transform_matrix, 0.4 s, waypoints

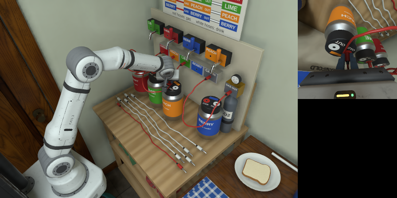R 703 -131 247, 52 24 -82, -43 90 -1, 14. Base. Camera -83 -614 966, 57 47 -67, 56 -82 -9
matrix: -0.743 -0.427 0.515 0.703 -0.357 0.904 0.235 -0.131 -0.566 -0.009 -0.824 0.247; gripper: 0.014
base: 0.000 0.000 0.000

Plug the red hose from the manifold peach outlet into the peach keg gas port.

matrix: -0.744 -0.420 0.520 0.703 -0.335 0.907 0.254 -0.132 -0.578 0.015 -0.816 0.236; gripper: 0.000
